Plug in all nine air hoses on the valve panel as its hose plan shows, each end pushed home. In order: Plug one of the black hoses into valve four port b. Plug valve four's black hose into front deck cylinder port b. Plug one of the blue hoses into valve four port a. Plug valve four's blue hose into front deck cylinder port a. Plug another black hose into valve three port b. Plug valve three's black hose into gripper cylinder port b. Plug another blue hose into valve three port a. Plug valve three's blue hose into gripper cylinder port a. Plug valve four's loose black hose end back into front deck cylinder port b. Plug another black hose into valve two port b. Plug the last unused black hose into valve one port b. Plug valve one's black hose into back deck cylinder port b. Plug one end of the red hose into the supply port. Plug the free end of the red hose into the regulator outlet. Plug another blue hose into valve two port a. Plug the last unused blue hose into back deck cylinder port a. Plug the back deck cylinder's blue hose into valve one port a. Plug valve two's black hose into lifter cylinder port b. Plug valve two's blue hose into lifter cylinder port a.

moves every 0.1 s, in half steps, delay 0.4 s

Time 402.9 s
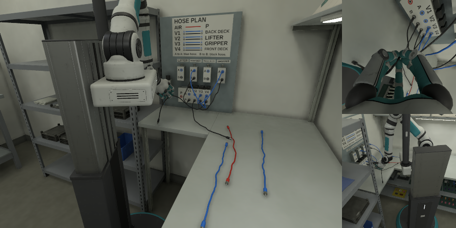C522 R496584543547571553578494438010t500488647i512496647m508511647r492510647l488496647e463440486

R510498490509528522500
R509496492507528520500
R509496492506528522500r506489494l499513498
R509496492508528523500r506489494
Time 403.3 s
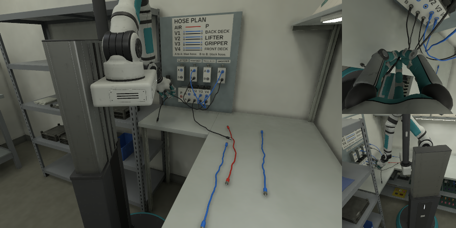C522 R498583542544576547561513422010t500488647i512496647m508511647r492510647l488496647e466438482

R510498493509528522500r506489493l499513497
R510498493507528520500
R510496493507530520500
R509496492507530520500
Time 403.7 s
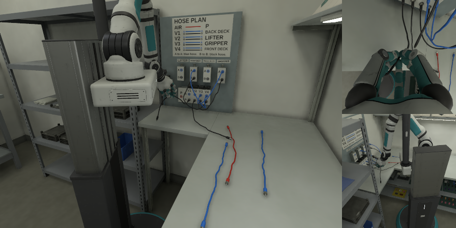C522 R500583541541581542542525413010t500488647i512496647m508511647r492510647l488496647e467436480

R509498492507528520500
R509498492507528520500
R509496492507530520500
R509496492507530520500
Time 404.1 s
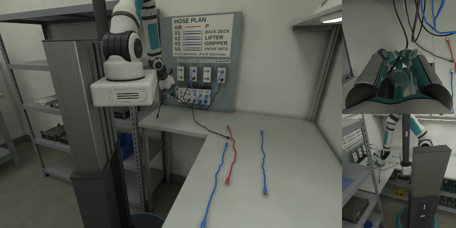C522 R502583539536585538513536408009t500488647i512496647m508511647r493510646l488496646e470435477

R510498493507528520500r505490494
R510498493507528520500
R509498492507530520500
R509498492506530519500
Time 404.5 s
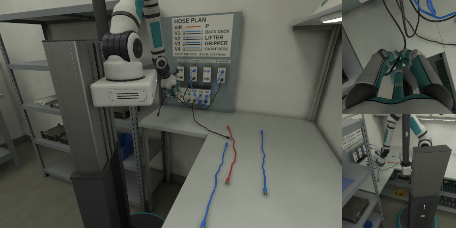C522 R504582538530589535486541410009t500488647i512496647m508511647r493510646l488496646e472434475

R509498492506530519500l499512498
R509500492507530520500
R509500492507528520500
R509500492507528520500
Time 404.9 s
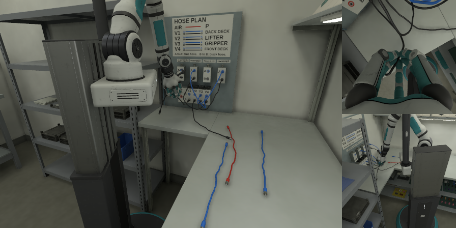C522 R506582537524591534459541418009t500488647i512496647m508511647r493511646l488496646e475433474

R509500492506528519500
R509500492506528519500
R506498492504530521500
R509498492504530521500
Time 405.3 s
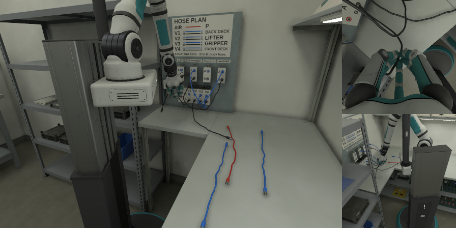C522 R508582536518593533439537430009t500488647i512496647m508511647r493511646l488496647e477433472

R509500492504530521500r504489495
R509500492504530521500
R508500493504528521500
R508500493504528521500r504489494
